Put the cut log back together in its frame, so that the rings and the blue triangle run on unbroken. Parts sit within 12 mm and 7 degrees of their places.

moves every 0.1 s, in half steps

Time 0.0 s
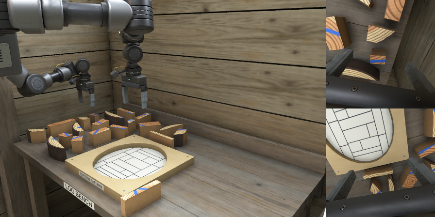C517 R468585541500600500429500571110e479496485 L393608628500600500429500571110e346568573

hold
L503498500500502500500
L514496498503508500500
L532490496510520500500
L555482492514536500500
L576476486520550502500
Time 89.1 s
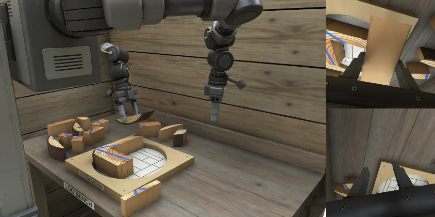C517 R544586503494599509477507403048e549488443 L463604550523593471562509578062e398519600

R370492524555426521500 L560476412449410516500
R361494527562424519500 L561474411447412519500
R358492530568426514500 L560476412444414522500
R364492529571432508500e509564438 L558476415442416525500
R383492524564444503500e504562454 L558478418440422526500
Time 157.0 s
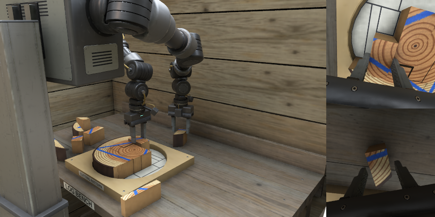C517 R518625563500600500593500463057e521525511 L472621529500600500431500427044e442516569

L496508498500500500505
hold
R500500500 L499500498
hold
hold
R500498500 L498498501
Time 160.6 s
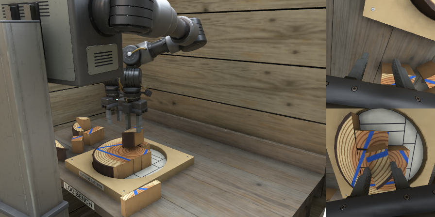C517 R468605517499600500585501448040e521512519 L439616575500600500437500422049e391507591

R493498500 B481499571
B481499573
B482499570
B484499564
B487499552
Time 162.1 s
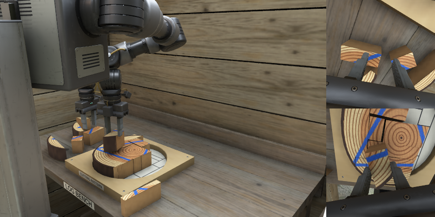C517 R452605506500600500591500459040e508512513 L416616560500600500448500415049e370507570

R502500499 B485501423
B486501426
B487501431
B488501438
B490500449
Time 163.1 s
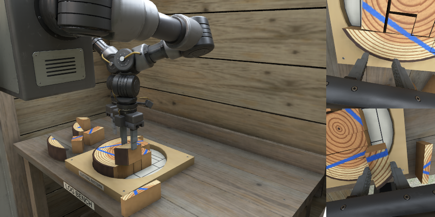C517 R468605479500600500573500431040e522512467 L451616542500600500423500437049e412507568

hold
R501500499
hold
hold
hold
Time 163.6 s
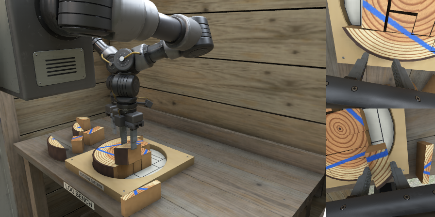C517 R468605479500600500573500431040e522512468 L451616542500600500423500437049e411507568

hold
R500500497
R502500493e494488505
R500506492500502500500
R500514494
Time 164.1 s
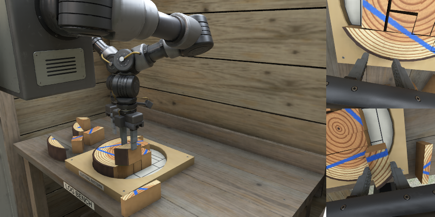C517 R468605479500600500573500431040e522510468 L451616542500600500423500437049e411507568

R500526497
R500534500
R496538504
R493536507
R491530508
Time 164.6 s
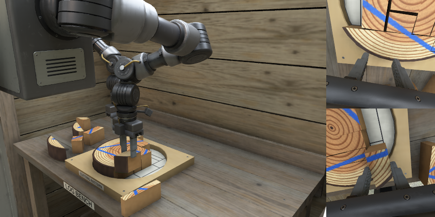C517 R467613479500600500572500431040e521517467 L451616542500600500423500437049e411507568

R494526505
R497526503
R499528499
R499526499
R499522499
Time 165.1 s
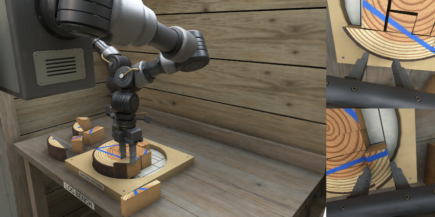C517 R466620480500600500572500431040e519522467 L451616542500600500423500437049e411507568

R499514499
R497510497500500500510
R499504499500500500505
hold
hold
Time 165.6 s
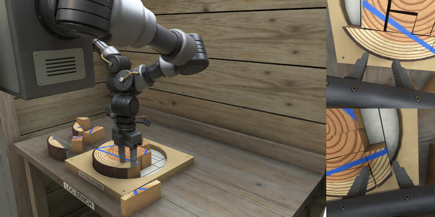C517 R466622479500600500572500431045e519524466 L451616542500600500423500437049e411507568

hold
hold
R500498500 L497500500500500500524
R500490500 L492500500500496500500
R502478496 L480500502500488500500
R508468479 L450500505500470500500
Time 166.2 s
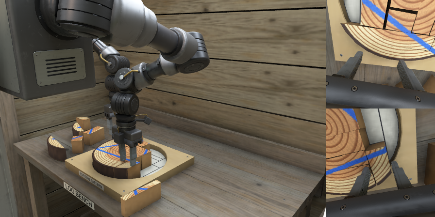C517 R466620479500600500572500431045e519523466 L449616543500600500426500433073e410507568

R516466458499502499492 L416500510500450500500
R526476429499504499500e538486473 L385500515500432500500
R534488408500504500500e547496456 L368500517500422500500
R542498390500506500500 L359500517500418500500
R543500385500506500500 L362498514500420500500
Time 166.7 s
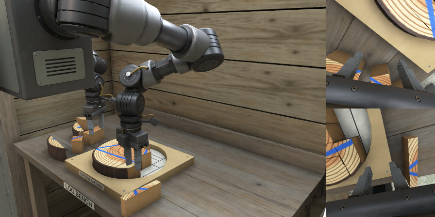C517 R473616463500600500570500429037e528521459 L424616546500600500468500405073e386509577

R542502390 L374500511499424501500
R536500406500504500500 L392500511499434501500e373514504
R525500436 L423500509500454500500
R515500464 L454500507500474500500
R506502486
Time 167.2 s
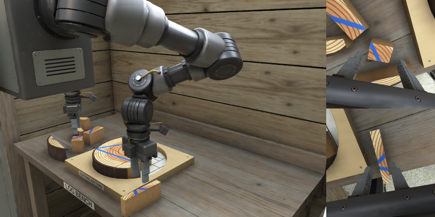C517 R480616443500600500568500427037e538524445 L401616548500600500514500401073e360511578

L496502501
hold
hold
hold
L500502500
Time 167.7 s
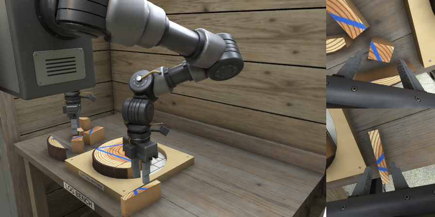C517 R481616443500600500568500427037e538524444 L401616548500600500515500401073e359511578

L501508499
L501522499
L501534499
L500540500
L500540500
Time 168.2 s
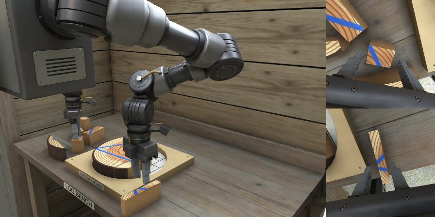C517 R481616443500600500568500427037e538524444 L401622548500600500515500401073e360515577

L499530501
L500518500500500500477
L500506500
hold
hold
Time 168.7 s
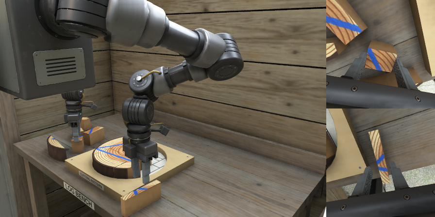C517 R481616443500600500568500427037e538524444 L401626548500600500515500401056e361517576

hold
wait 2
L500492500500500500492
R501498499 L503480497
L516452493500496500500
L536426486500492500500
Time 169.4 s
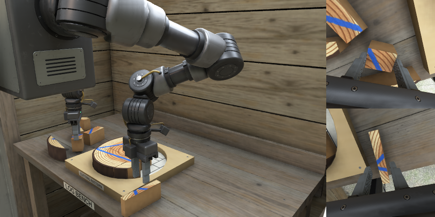C517 R481616443500600500568500427037e538524444 L401622547500600499516500401056e361516577

L574408474500484500500e583448510
L607412460501478501500e629452503
L636436449501472501500e659468488
L649462443501468501500e664486473
L650484441500466500500e661496456
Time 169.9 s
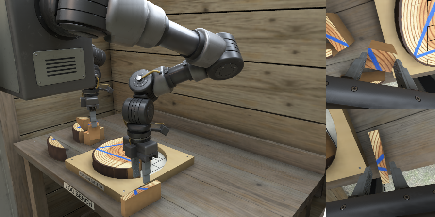C517 R481616443500600500568500427037e538524444 L426605538500600500534500406056e389507576

L649494443500466500500
L648498444499466499500
L649500443500466500500
L649500443501468499500
L650500441501468499500
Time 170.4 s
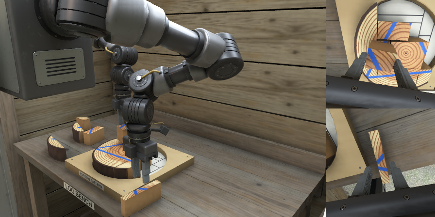C517 R481616443500600500568500427037e538524444 L462605525499600500558500419056e422509561

L636498446501470499500
L616498454500474497500
L580498469500482497500
L543500484
L516500496501496499500
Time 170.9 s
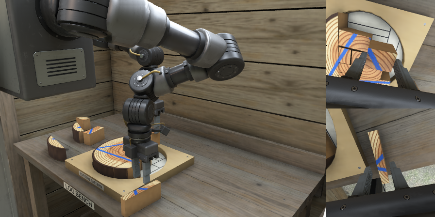C517 R481616443500600500568500427037e538524444 L486605516500600500572500431056e439511544

L504500502
R499500501
hold
hold
R500502500 L499506501
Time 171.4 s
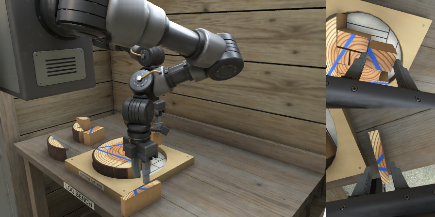C517 R481616443500600500568500427037e538524444 L487605516500600500573500431056e439511544

R500506500 L500514503
R500514500500502500500 L499530501
R500522500 L500542500
R500530500 L497554500
R500534500 L496556501
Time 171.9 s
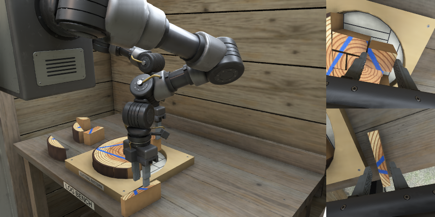C517 R481619443500600500568500426037e538527442 L487611516500600500573500431056e439516542

R500532500e500534470 L489552502
R499528499e500536467 L486544502
R500520500e499526476 L486530502
R500512500500500500477e499514487 L491520503500500500510
L496508501499500501505
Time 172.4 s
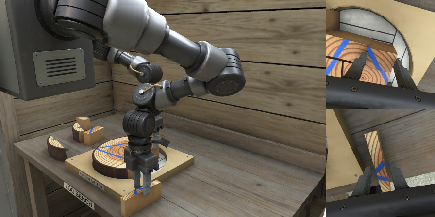C517 R481626443500600500568500426037e539533437 L484622517500600500573500431061e438522541

hold
R500500500
hold
hold
L500498500
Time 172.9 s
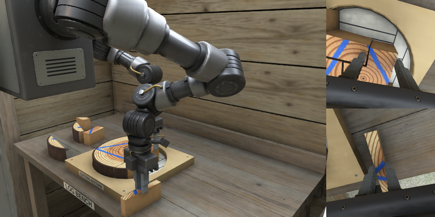C517 R481626443500600500568500426020e539533436 L484622517499600500573500431061e438522541

R500492500500500500490 L500488500
R500480503 L496478504
R501452516500508500500 L480468516e485472531
R502426537500518500500 L458468534500496500496e466470551
R502410575499536499500 L427476560500494500500
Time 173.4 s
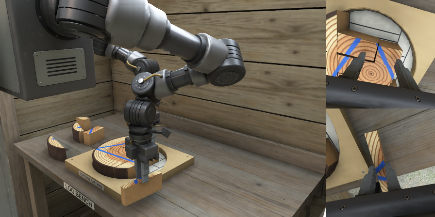C517 R481616447499600500562501421020e539527441 L479616520500600500574500432061e435518546

R502412610499552499500 L403490580500492500500
R504436639499566499500 L387498595500490500500
R508462652500574500500 L381500598500490500500
R508484654500576500500 L381500595500490500500
R509494653501576501500 L382500594500490500500e376482570
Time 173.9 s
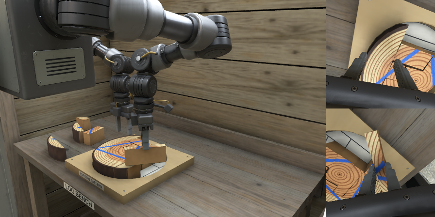C517 R482605480500600499511499401020e534511456 L453616542500600500579500438057e410516566

R508498652503574500500 L385500594500490500500
R509500653503576500500e443496559 L382500597499490501500
R508500654501576499500 L382500597499490501500
R509500653501574499500 L384500595500490500500
R507500639501568499500 L391500586500490500500
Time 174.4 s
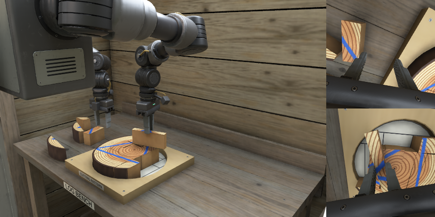C517 R484605516499600499452499412020e519511470 L425616564500600500583500445057e380511577

R507500619501560499500 L407500573500492500500
R506500582501542499500 L436498552501494501500
R504500545501522499500 L465498527
R505502517501508499500 L488498511500498500500
hold
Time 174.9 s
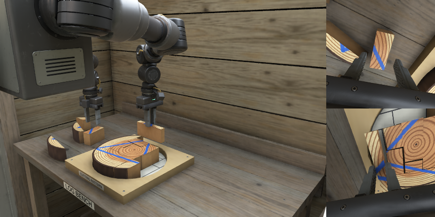C517 R485604531500600500431500428020e505512479 L413616574500600500585500448057e365509578

hold
hold
R499500499500500500500
R499502499
R500510497 L500504500
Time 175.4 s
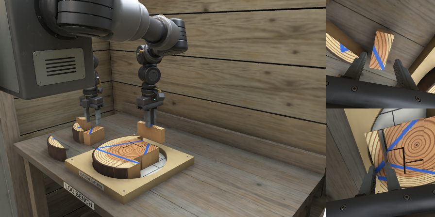C517 R485605531500600500431500428020e505512479 L413616574500600500585500448057e365509578

R500522497 L500510500e508500500
R501536499 L500518500501500501500
R499548499 L500526500
R496556498 L500534497
R492556497 L499536499
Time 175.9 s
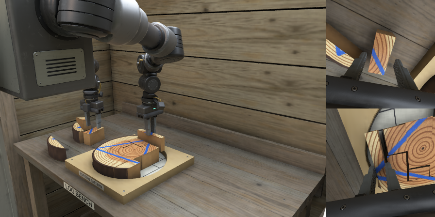C517 R484615531500600500431500428020e502518479 L413621574499600500585500448057e367511578

R487548495 L499532499
R486536497 L500524500
R490524495 L501516499
R494512497500500500510 L501508499500500500477
R497504497500502500505
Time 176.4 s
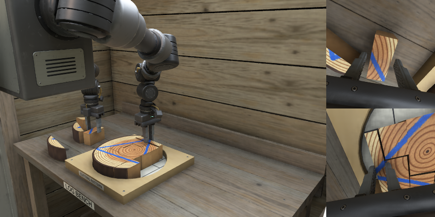C517 R482622530500600500431500428020e498524479 L414626574499600500585500448057e369515577

hold
R500500500500500500500
hold
hold
R501494499 L500494500
R501482499 L500486500500500500490
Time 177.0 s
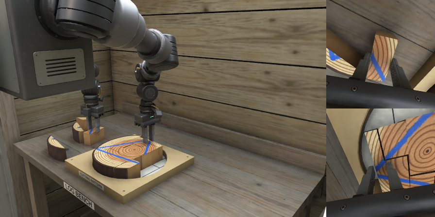C517 R482622530500600500431500428025e498524479 L413626574499600500585500448040e368515577

R510472488 L506466492
R522466468e559472481 L518438481500502500500
R542470439500500500489 L538416456500504500500
R562482409 L566406427500506500500
R579494388 L588420401500508500500e588468497
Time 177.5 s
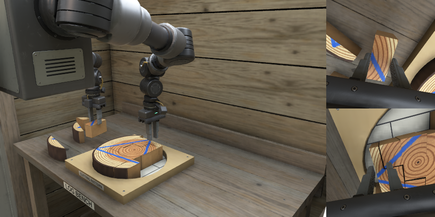C517 R489616521500600500431500428023e514519472 L419612567500600500584500446040e371508579

R586500378 L603446387500508500500e621482486
R586500375 L606474382500508500500e637498473
R586502375 L606492382500510500500
R585500374 L604498380500510500500
R583500375e577486381 L604500380499510501500
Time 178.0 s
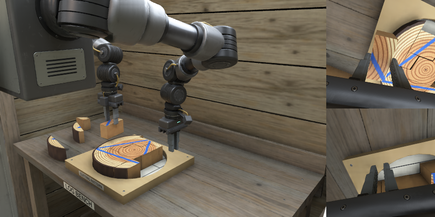C517 R507616495500600500431500428014e539518447 L442605543500600500581500441040e402507572

R585500374e569482375 L606498379500508500500
R586500375e559480373 L609498379499508499500
R585500377e550482369 L604498380499510499500
R585498377e540480367 L604500380499510499500
R580498384e528482372 L598498389501508499500
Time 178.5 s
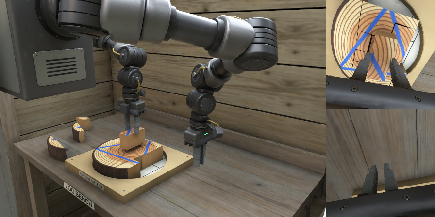C517 R530616463500600500431500428014e553514416 L470605512500600500575500434040e432511552

R573498393e519480383 L590498397501508499500
R556500417 L570498420
R534500449 L544498450499504499500
R516500476 L521498478
hold
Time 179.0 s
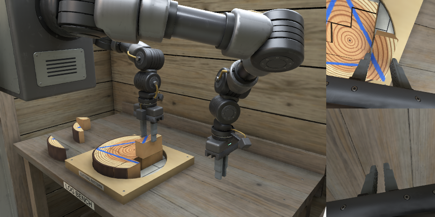C517 R542616445500600500431500428014e556511397 L485605495500600500573500431040e446512535

hold
hold
hold
hold
hold
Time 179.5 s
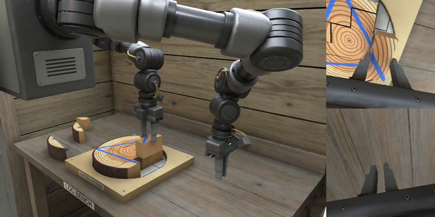C517 R542616445500600500431500428014e556511397 L485605495500600500573500431040e446512535

L499506501
L500516503501500501500
L500532500
L500544500
L497550500
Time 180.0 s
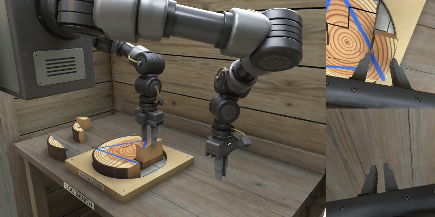C517 R542616445500600500431500428014e556511397 L485610495499600500573501431040e446515533

L493552501
L486548502
L480542502
L483528502
L489520500500500500510
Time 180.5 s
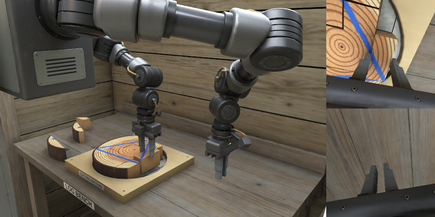C517 R542616445500600500431500428014e556511397 L482621495500600500573500431040e444523532

L496508501500500500505
hold
hold
hold
hold
